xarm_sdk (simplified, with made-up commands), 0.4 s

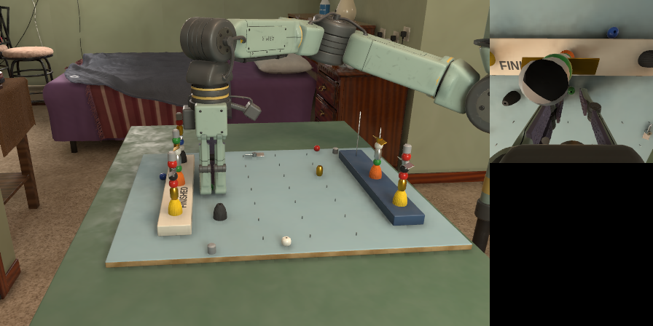R 773 42 31, 0 0 -100, 1 -100 0, 28. Base. Camera 774 783 355, -7 -93 -37, -100 8 0
arm.set_servo_cartesian([773.0, 41.6, 31.1, -179.9, 0.0, 0.5])
arm.set_gripper_position(202)
base.move(0.0, 0.0, 0.0)

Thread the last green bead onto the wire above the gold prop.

arm.set_servo_cartesian([773.0, 41.6, 30.1, -179.9, 0.0, 0.5])
arm.set_gripper_position(60)
base.move(-0.1, 0.0, 0.0)
